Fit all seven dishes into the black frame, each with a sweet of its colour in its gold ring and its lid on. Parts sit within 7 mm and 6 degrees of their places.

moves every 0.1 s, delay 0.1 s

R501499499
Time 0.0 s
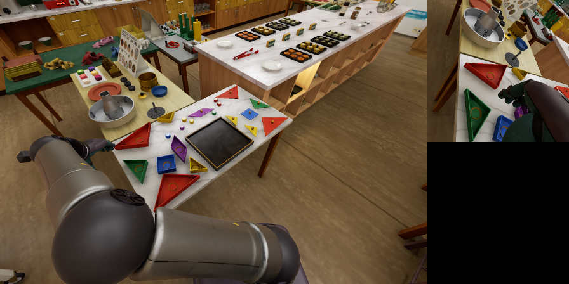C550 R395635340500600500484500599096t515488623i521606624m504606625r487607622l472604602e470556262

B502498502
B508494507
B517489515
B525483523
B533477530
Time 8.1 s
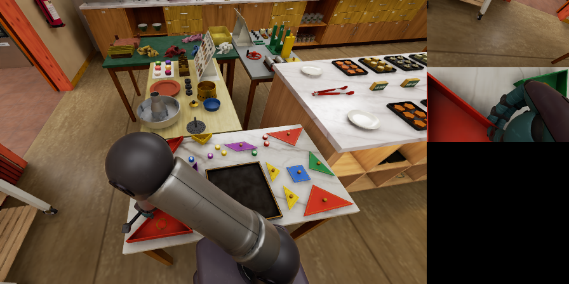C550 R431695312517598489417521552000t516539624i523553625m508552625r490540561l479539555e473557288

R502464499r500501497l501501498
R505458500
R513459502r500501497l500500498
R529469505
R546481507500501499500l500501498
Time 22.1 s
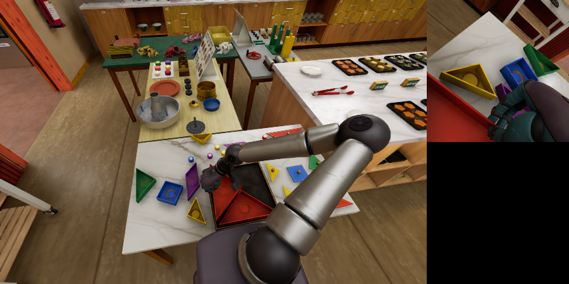C550 R499682334512599502402512482000t514540624i523553625m505552625r490543556l478541551e588577320

hold
hold
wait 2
Rt500522490i499490496
R500500500
hold
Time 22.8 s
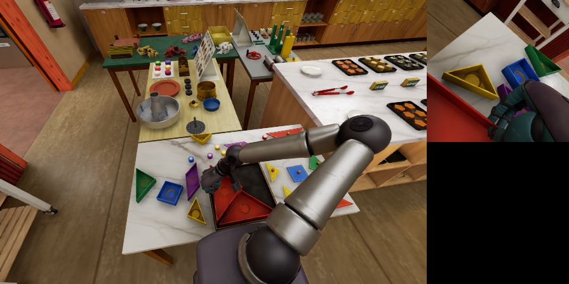C550 R499682334512599502402512482000t514540624i524553625m505553625r490543556l478541551e588577320

hold
hold
R498503500
R496507500
R497512500
R499515499501499500500
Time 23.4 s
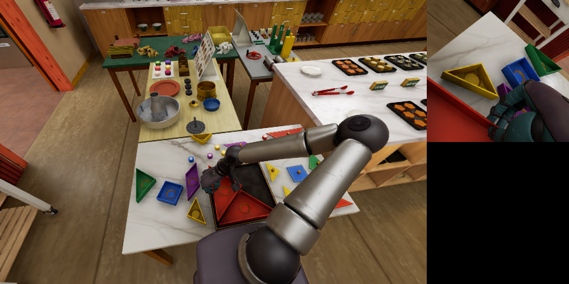C550 R498683335512599502402512482000t514540624i524553625m505553625r490543556l478541551e587578322

R501514498502498500500
R502513497503498501500
R502513496
R501515497502499500500
R500514498
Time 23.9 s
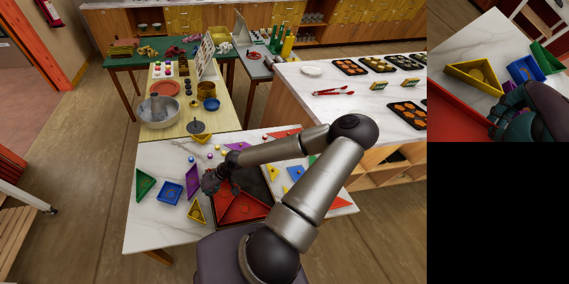C550 R498690334511599505403512481000t514540624i524553625m505553625r490543556l478541551e585580325

R499511499
R499506499500500500500
hold
hold
hold
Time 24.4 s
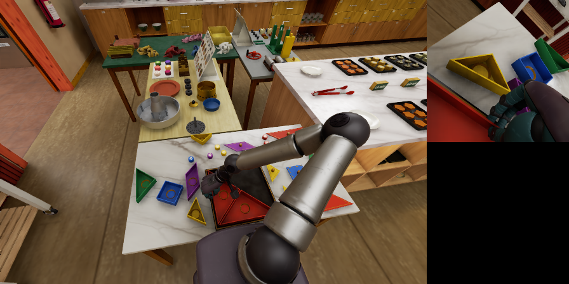C550 R498694334512599505403512480000t514540624i524553625m506553625r490543556l478541551e583581327

Rt500511496i498496498m500494497
Rt500499500i500499500m500499500
R501500499t500498500i500502500m500502500
Rt500496500i501504500m500504500
Rt500494500i501508500m500509500r500499502l500499501
Rt500493500i500508500m500508500r501497503l501497503
Rt501496500r500499505l501498505
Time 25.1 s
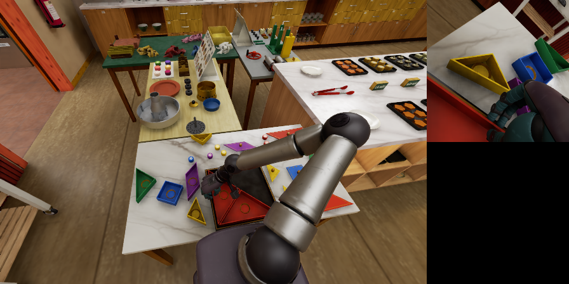C550 R498694334512599505403513480012t514533624i525560625m506560625r490542557l478540552e583581327

Ri499502500r500499503l501499503
Rm501500500r500501505l500500502
Rr500499505l500500502
R500497499r500499505
R500494499
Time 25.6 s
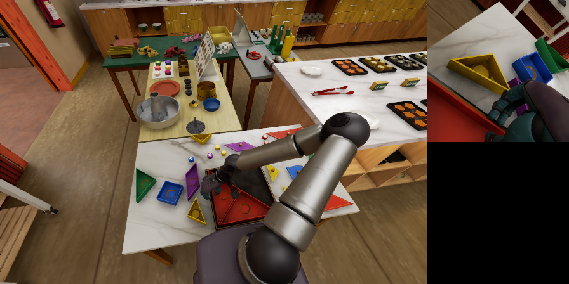C550 R498694334512599505403513480016t515531624i524562625m507562625r490540565l478539557e583581327

R500489499l501500502
R500484499
R493480500500502500500
R481479502500505501500l500500501e488487501
R465483505499508501500t500497500i500504500m500504500l500500501
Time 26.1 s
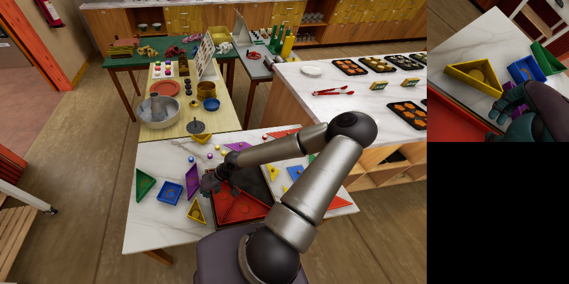C550 R496687334512599505402512482016t515531624i524562625m507562625r490540566l479539559e583577325

R451489507499511501500
R442495508499513501500t500497500
R438498507500514501500
R437499507500514501500
R437498507500514501500
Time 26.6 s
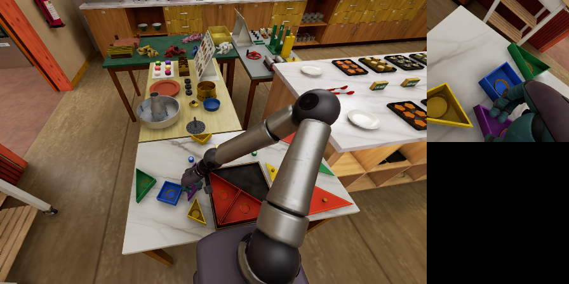C550 R472685337511599501401511501023t515528624i524566625m507566625r490540566l479539559e553565333

R438499507500514501500
R438501508500514502500
R441504507500514502500
R445508507500513502500
R455511505500511501500
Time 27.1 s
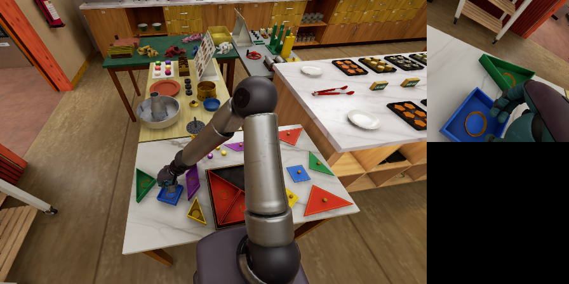C550 R446686341510599498403510521023t515528624i524566625m507566625r490540566l479539559e516558329

R468511504
R482508502501504500500
R493504501
hold
R500499499
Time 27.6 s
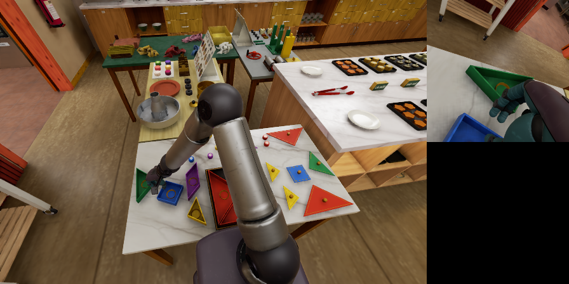C550 R437690342510600498405510528023t515528624i524566625m507566625r490540566l479539559e503560325

hold
hold
R501503499500500501500
R502507499t500505500i500497500m500496500
R502513499499500501500
R502516500i500497500m500496500
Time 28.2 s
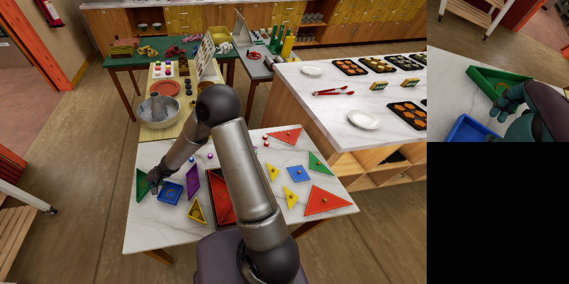C550 R437691342509600498404509528019t515530624i524565625m507564625r490540566l479539559e502561326

R502516500t500504500i500496500m500495500
R501513500t500503500
R501508499t500503500i500496500m500495500
Rt500504500i500496500m500495500
Rt500504500i500496500m500495500
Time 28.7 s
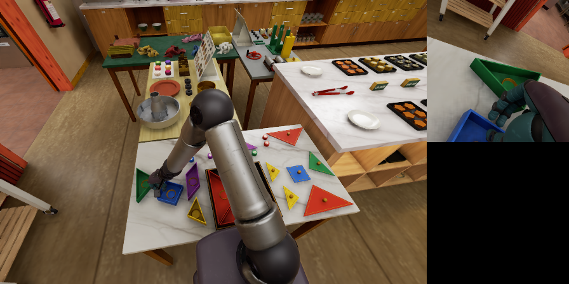C550 R437697342509600497404509528008t515535624i524560625m507557625r490540566l479539559e499565327

Rt500504500i500496500m500495500
Rt500504500i500496500m500495500
Rt500499500i500496500m499500500
Ri500496500
Rt500505499i499500500m499497499
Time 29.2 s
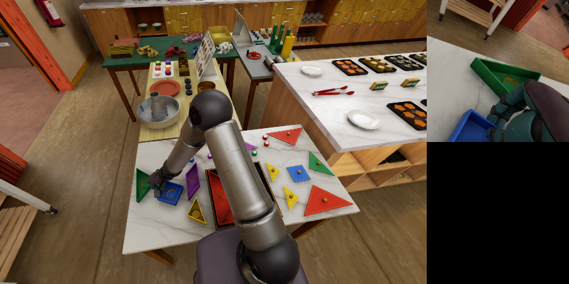C550 R437697342508600497404509528001t515537625i524554625m506554626r490540566l479539559e498565327

Rt501513496i499498498m500493497r500500498l500500499
Rt502519493i498495497m500491496r500500497l501500497
R502499499t502520493i498493497m499490495
Rt501518493i498492497r500500497l501501497
Rr500500497l501501497
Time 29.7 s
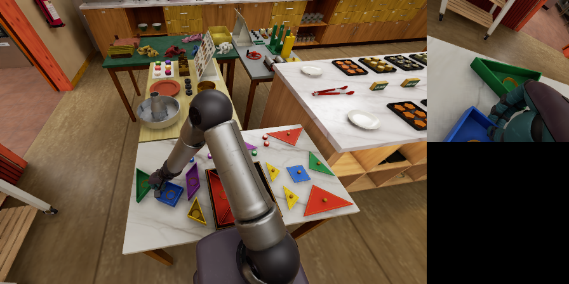C550 R437697342509600497404509528000t516540624i523554625m506553625r490540563l479539557e499565327

hold
Rr500500497l500500498
hold
R501495499r500501497l500500498
R501488499
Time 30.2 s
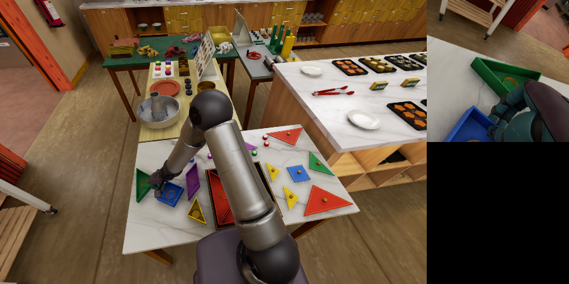C550 R437697342509600497404509528000t515540624i523554625m505552625r490540559l479540553e499564327

R501477500
R501465500r500501498l500501499
R506459500500501500500
R515458500500502500500
R531467501500503500500r499501499l500501499
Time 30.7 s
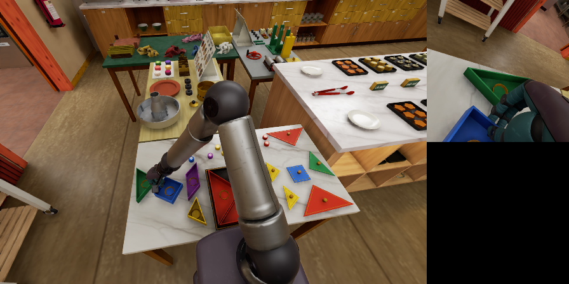C550 R439683342508600497405509529000t515540624i523554625m505552625r490541556l479541551e510556325

R549480503500504500500
R561492504500505500500
R567498504500506500500
R569500504500506500500
R569500504499506500500
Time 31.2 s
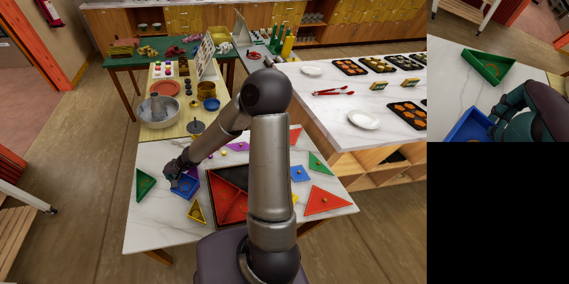C550 R463679344508600497407508536000t515540624i523554625m505552625r490542556l478542551e529550322

R569500504499506500500
R569500504500506500500t500517493r500501500
R569499504500506500500
R569499504500506500500
R570499505500506500500e589522474
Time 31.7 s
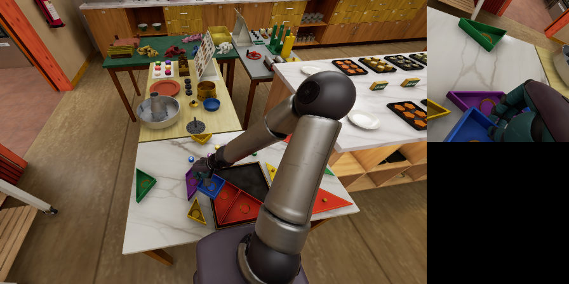C550 R493678346507600496411508544000t515540624i523554625m505552625r490543556l478542551e559551318

R570500505500506500500e590529465
R570500505500506500500e588535456
R569500504500507499500e580538448
R567501504500506499500e567537446
R564504504500506499500
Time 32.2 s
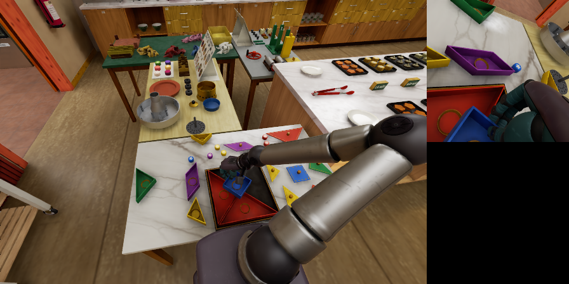C550 R522679349507600495415508552000t515540624i523554625m505552625r490543556l478542551e595566299

R554507504500505500500
R539508502
R524506501
hold
hold
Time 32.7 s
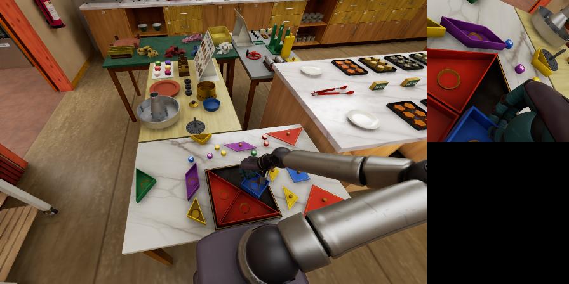C550 R539682350506600495418508556000t515540624i523554625m505552625r490543556l478542551e606575286

R500500500
hold
hold
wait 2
R498500499
hold
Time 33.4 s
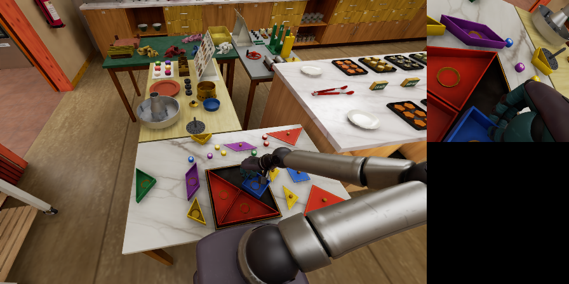C550 R539682350507600495418508556000t515540624i523554625m505552625r490543556l478542551e606575286

hold
Rt499516494m500490495
hold
hold
R500504501
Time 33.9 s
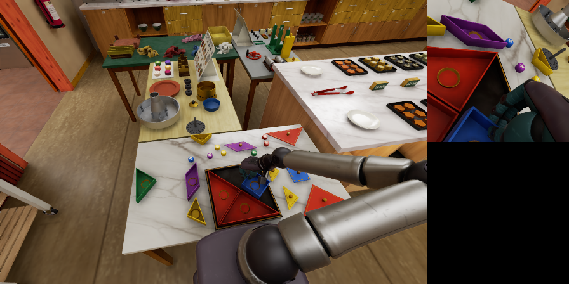C550 R538682350507600495418508556000t514540624i523554625m505552625r490543556l478542551e606575287

R500510502
R499514502500499500500
R499514500500498500500
R499512498500494501500
R499511497500492501500
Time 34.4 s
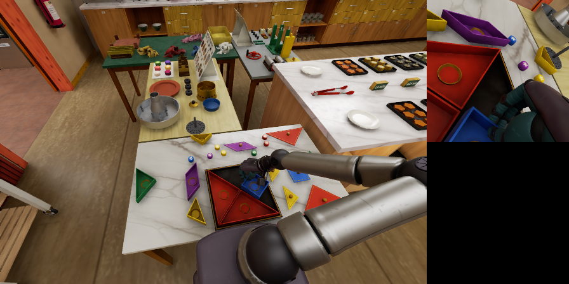C550 R538687350507600495416508554000t514540624i523554625m505552625r490543556l478542551e607579290

R499512497500493501500
R499514498500495501500
R499514498
R499512499500499500500
R500508499
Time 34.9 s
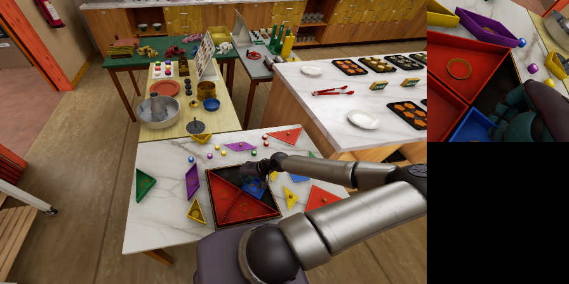C550 R538693350505600495412507547000t514540624i523554625m505552625r490543556l478542551e610587291

hold
R500501499
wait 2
Rt500509497i500497499m500495497
Rt500501500i500500501m500499500
Rt500498500i500502500m500502500
Rt500496500i500504500m500504500
Rt500493500i500509500m500510500r500499502l500499501
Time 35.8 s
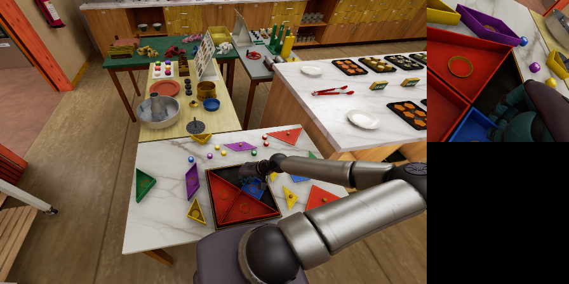C550 R538694350506600495412507547002t515537625i523556625m505554626r490543556l478542551e610587292

Rt500493500i500509500m500510500r500497503l501497503
Rt500495500i500504500m501506500r500498506l501498505
Rt500498500r500499504
Rr500500503
Rr500500502l500501503
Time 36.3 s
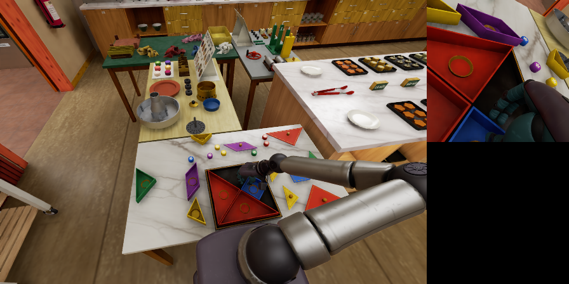C550 R538694350506600495412507547017t515531625i523562625m506563625r490540562l479539556e610587292

Rr500500502
Rr500500502l500500503
R500497499r500500502
R500494499r500500502
R500489499r500500502
R499484499e501496491
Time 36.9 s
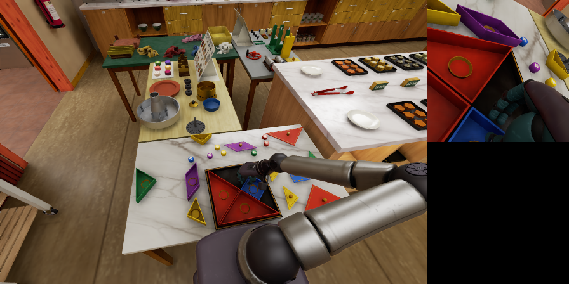C550 R538692350506600495412507547017t515531625i523562625m506563625r490540565l478539559e610586291

R495480506500502500500
R487478517500506500500
R478482530500510500500t500497500i500504501m500503500
R470489542501514500500
R465495549501517500500i500503500
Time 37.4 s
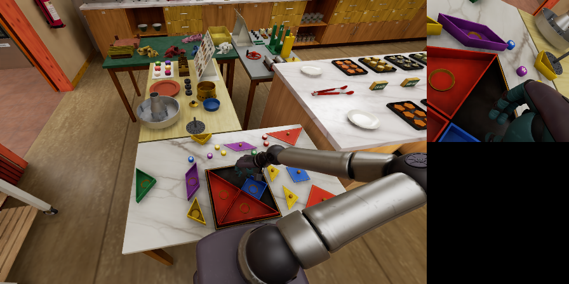C550 R532685359505600495418507556021t514529625i523565626m506565625r490540566l478539559e603578299

R462498553501518500500
R461499553501518501500
R461499553501517501500
R462498553501517500500
R463498553502518500500
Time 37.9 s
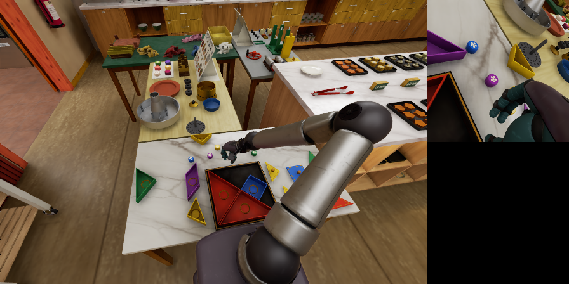C550 R516685382503600493435507576023t514528625i523566625m506566625r490540566l478539559e574565323

R462498553502518500500
R462498553502518500500
R462498553501518500500
R463498553501518500500
R463500553501518499500e441518519
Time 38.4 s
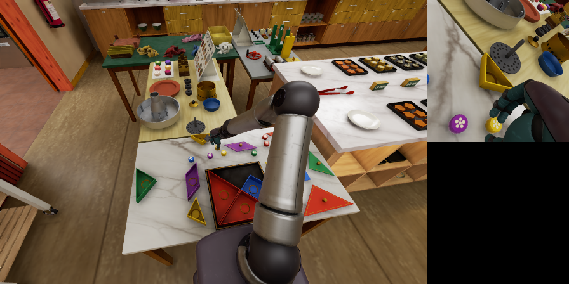C550 R499684405501600494458506591023t514528625i523566625m506566625r490540566l478539559e542564335

R463502553501517499500e445524518
R465506551501517499500e449530518
R468510548501516500500
R473513539501514500500
R482513528501510500500
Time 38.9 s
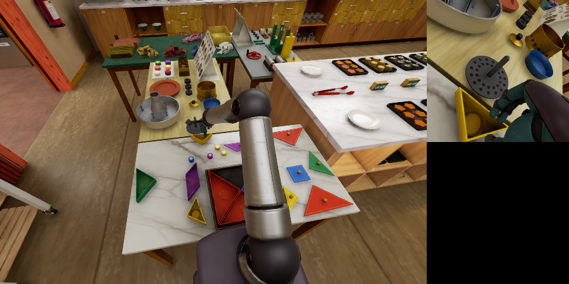C550 R484687427500600495481505598023t514528625i523566625m506566625r490540566l478539559e522577342

R490510516501506499500
hold
R500502501
hold
hold
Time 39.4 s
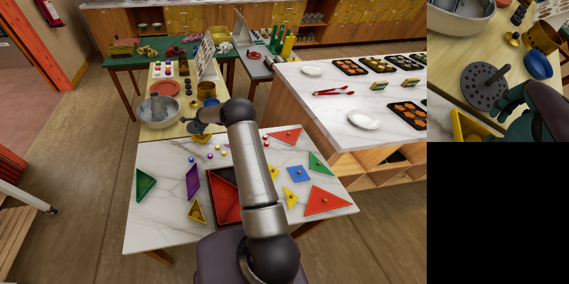C550 R481690431501600495486505599023t514528625i523566625m506566625r490540566l478539559e517581344

hold
hold
R503499499
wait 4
R501503499
R501507499t501507500i500495500m500495500
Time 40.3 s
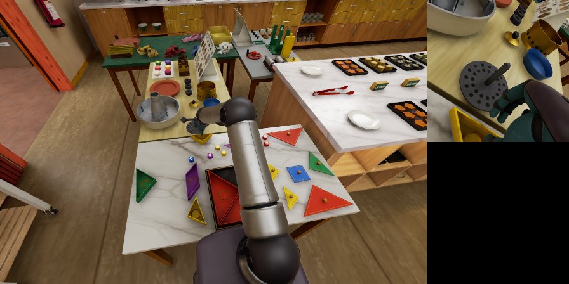C550 R482690431501600495486505599023t514528625i523566625m506566625r490540566l478539559e517581344

R501514499
R500517500t500507500i500495500m500494500
R501517499t500506500i500495500m500494500
R501512500t500505500i500495500m500494500
R501507499t500506500i500495500m500494500
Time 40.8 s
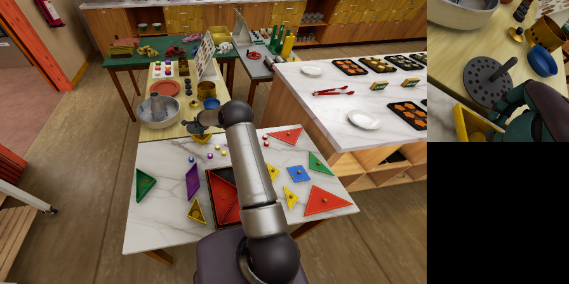C550 R482696431501600495486505599007t515536625i523559625m506558626r490540566l478539559e515586345

Rt500506500i500495500m500494500
Rt500503500i500495500m500497500
Rt500503499m500498499
Rt501507497i500498499m499496498r500500499
R501499499t501511496i499498498m499495497r500500497l501500497
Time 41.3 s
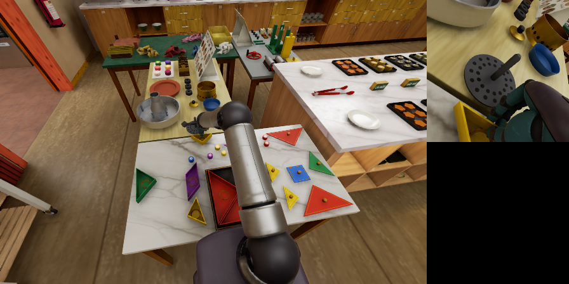C550 R482697432501600496486505599000t515539625i524554626m507554626r490540566l478539559e515586345

R501493499
R501484499t501509497r500500497
R501470499i499496499r500500497l500500498
R501461498500500501500m500496498l500500498
R505457492r500500497l500500498
